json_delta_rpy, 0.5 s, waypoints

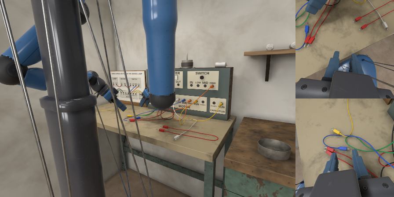R 433 144 115, 14 66 -73, 98 -20 0, 35. L 235 134 140, 53 -38 -76, -58 -81 0, 27. Base. Camera -365 -493 373, 78 59 -22, 60 -80 -5

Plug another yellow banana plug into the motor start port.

{"right": {"position": {"x": 6.3, "y": 108.1, "z": -40.9}, "rotation": {"roll": -0.8, "pitch": 0.3, "yaw": 22.3}}, "left": {"position": {"x": 0.0, "y": -0.1, "z": 0.0}}, "base": {"forward": 0.2, "left": 0.0, "turn_left": 0.0}}
